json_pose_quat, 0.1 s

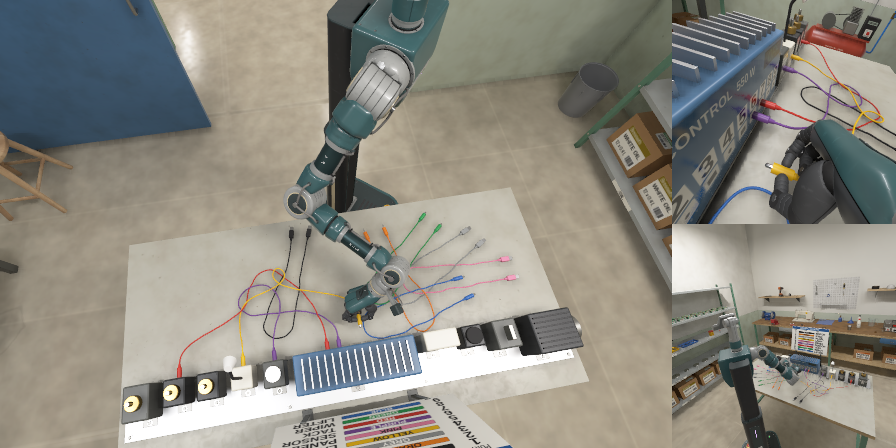R 278 -559 36, 26 -32 -91, -79 -62 0, 2, tips 19 34 106, 19 56 108, 6 45 63, -10 43 56, -22 42 51. Base. Camera 284 -722 1142, -19 34 -92, 86 51 1
{"arm": {"position": [0.278, -0.559, 0.036], "rotation": [0.090, 0.879, -0.428, 0.189], "gripper": 0.002, "thumb": [0.019, 0.034, 0.106], "index": [0.019, 0.056, 0.108], "middle": [0.006, 0.045, 0.063], "ring": [-0.010, 0.043, 0.056], "little": [-0.022, 0.042, 0.051]}, "base": [0.000, 0.000, 0.000]}

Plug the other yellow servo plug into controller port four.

{"arm": {"position": [0.285, -0.569, 0.036], "rotation": [0.088, 0.882, -0.424, 0.186], "gripper": 0.000, "thumb": [0.019, 0.039, 0.104], "index": [0.020, 0.051, 0.105], "little": [-0.021, 0.042, 0.051]}}
